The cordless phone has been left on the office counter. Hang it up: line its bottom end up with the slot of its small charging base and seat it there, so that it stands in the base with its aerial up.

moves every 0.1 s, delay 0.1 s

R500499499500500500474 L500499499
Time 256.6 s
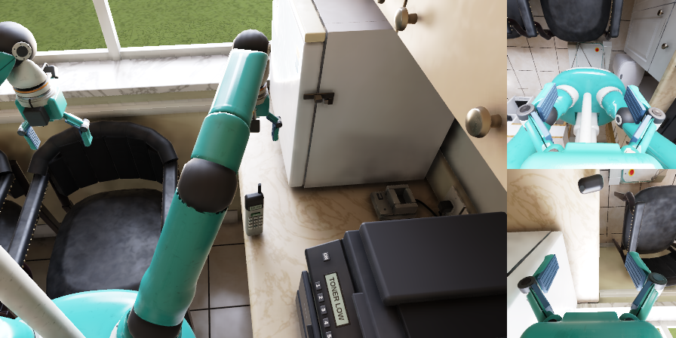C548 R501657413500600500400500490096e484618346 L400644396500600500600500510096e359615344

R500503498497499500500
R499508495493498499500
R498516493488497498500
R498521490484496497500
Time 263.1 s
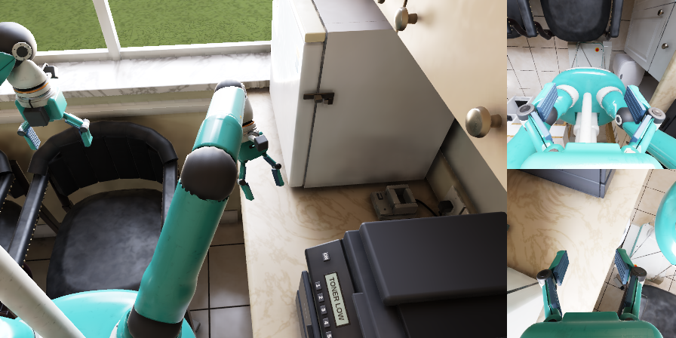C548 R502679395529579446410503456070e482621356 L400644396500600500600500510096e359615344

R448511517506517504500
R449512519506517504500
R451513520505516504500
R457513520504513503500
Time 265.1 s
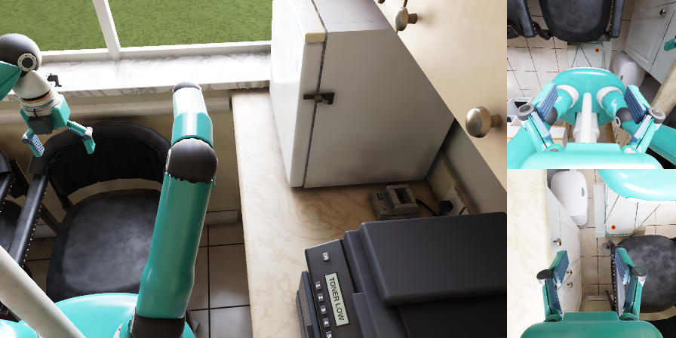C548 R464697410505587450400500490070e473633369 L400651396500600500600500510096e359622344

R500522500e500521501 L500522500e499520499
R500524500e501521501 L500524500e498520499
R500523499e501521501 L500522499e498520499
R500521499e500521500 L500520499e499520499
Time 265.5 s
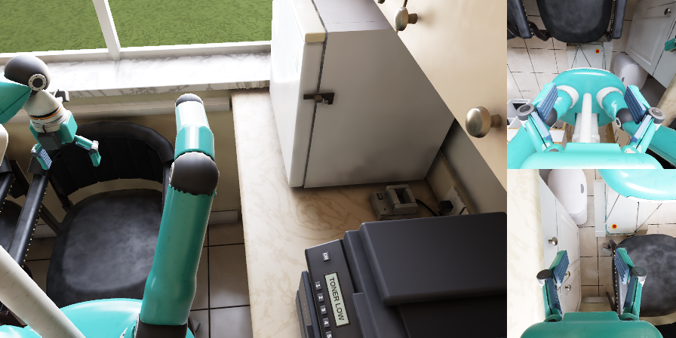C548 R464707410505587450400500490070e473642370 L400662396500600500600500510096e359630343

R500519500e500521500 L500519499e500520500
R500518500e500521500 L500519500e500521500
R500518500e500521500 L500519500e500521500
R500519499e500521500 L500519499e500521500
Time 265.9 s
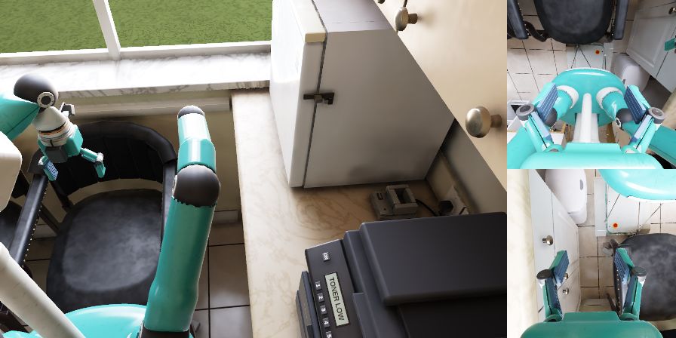C548 R464715410505587450400500490070e473649370 L400670396500600500600500510096e359637343

R500520499e500521500 L500519499e500521500
R500521499e500521500 L500520499e500521500
R500519500e500521500 L500519500e500521500
R500520500e500521500 L500520500e500521500
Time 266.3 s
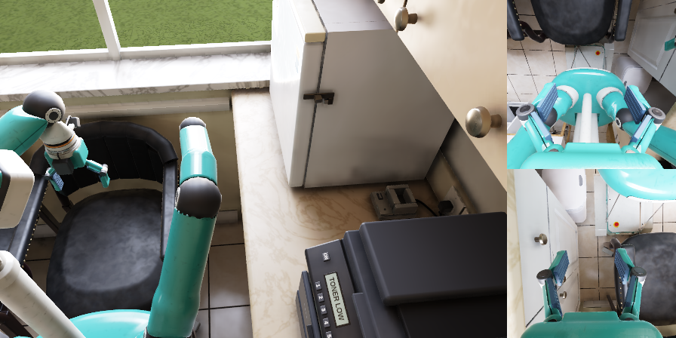C548 R464725410505587450400500490070e473660370 L400680396500600500600500510096e359649343

R500519500e500521500 L500520500e500521500
R500520499e500521500 L500520499e499521500
R500520499e500521500 L500519499e500521500
R500519500e500521500 L500519499e500521500
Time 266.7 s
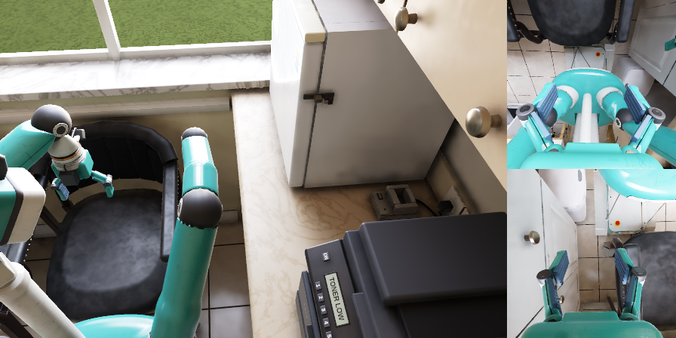C548 R464735410505587450400500490070e473669370 L400690396500600500600500510096e359658343

R500520500e500521500 L500520500e500521500
R500520500e500521500 L500520500e500521500
R500519499e500521500 L500519499e500521500
R500520499e500521500 L500520499e500521500
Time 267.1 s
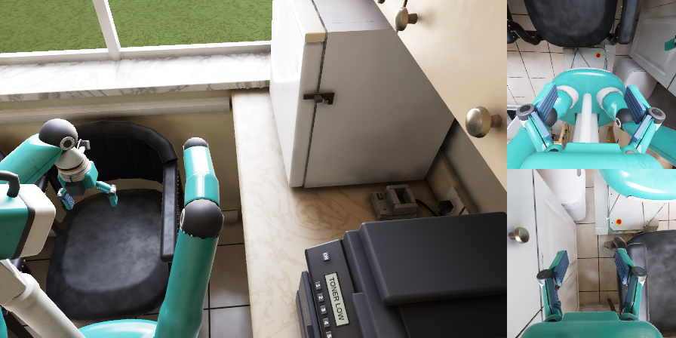C548 R464743410505587450400500490070e473676370 L400698396500600500600500510096e359665343

R500519499e500521500 L500520499e500521500
R500520500e500521500 L500520500e500521500
R500519500e500521500 L500519500e500521500
R500520500e500521501 L500520500e500521500
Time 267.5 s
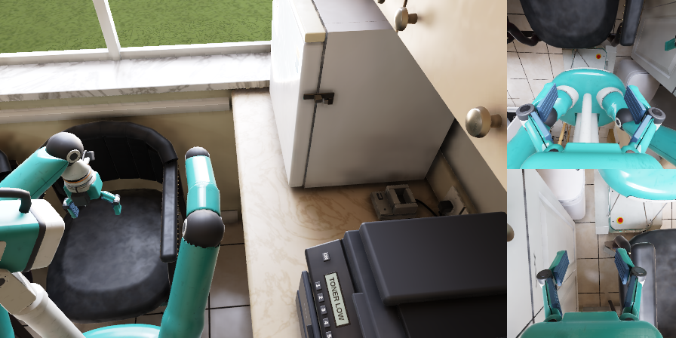C548 R464752410505587450400500490070e473686370 L400707396500600500600500510096e359674343

R500519500e500521500 L500519499e500521500
R500519500e500521500 L500519499e500521500
R500519499e500521500 L500519500e500521500
R500520499e500521500 L500520500e500521500
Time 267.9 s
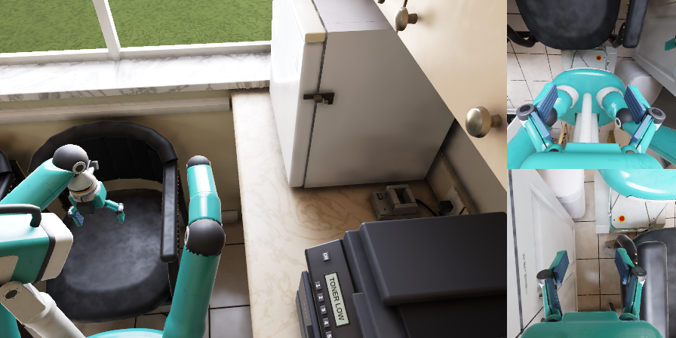C548 R464762410505587450400500490070e473697370 L400717396500600500600500510096e359686343

R500521500e500521500 L500521500e500521500
R500520500e500521500 L500520499e500521500
R500519500e500521500 L500519499e500521500
R500519499e500521500 L500519499e500521500
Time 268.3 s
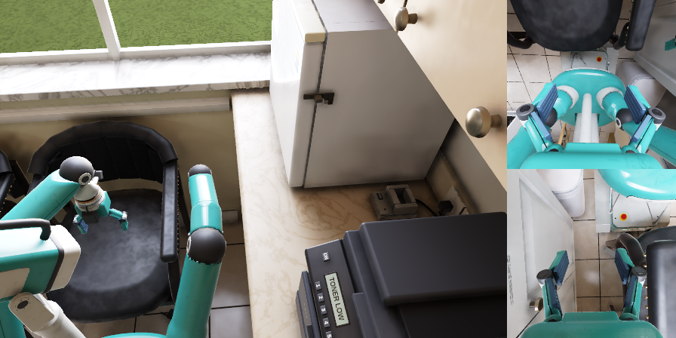C548 R464770410505587450400500490070e473704370 L400725396500600500600500510096e359693343

R500520499e500521500 L500520500e500521500
R500520500e500521500 L500519500e500521500
R500519500e500521500 L500519500e500521500
R500519500e500521500 L501519499e500521500
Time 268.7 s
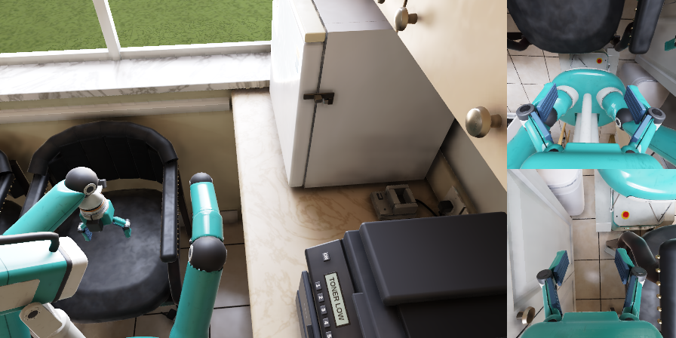C548 R464781410505587450400500490070e473716370 L400735396500600500600500510096e359704343

R500518500e500521500 L501518499e501521500
R500515500e500520499 L500515500e502521501
R500511499e500517499 L500512500e502518501
R500508499e500511499 L500508499e501512501
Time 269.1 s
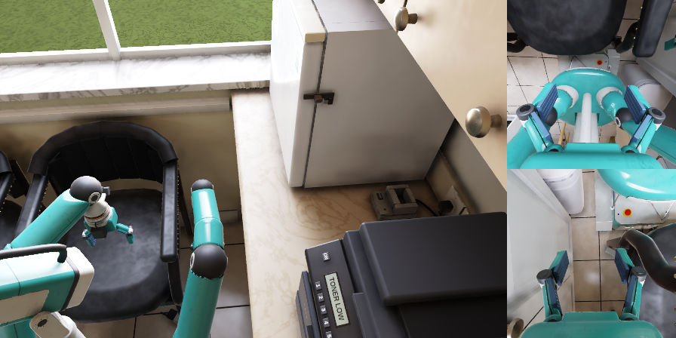C548 R464788410505587450400500490070e473724369 L400743396500600500600500510096e359713344

R500505500e500507500 L500505499e500506500
R500502500
hold
hold
